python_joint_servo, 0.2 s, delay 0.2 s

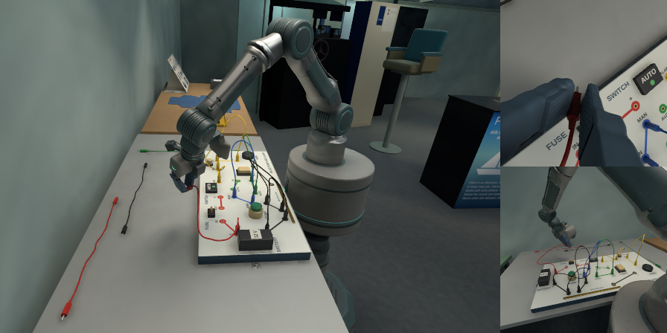R joints -55 41 88 -28 62 -81, 446 421 142, 26 -35 -90, -50 -85 18, 12. Torso joints 192. Base. Camera 105 1207 629, 17 -88 -44, -97 -22 7
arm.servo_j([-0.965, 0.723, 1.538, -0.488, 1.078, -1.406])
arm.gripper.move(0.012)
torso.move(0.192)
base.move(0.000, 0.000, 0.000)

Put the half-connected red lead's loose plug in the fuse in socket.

arm.servo_j([-0.852, 0.607, 1.662, 0.053, 1.027, -1.941])
arm.gripper.move(0.008)
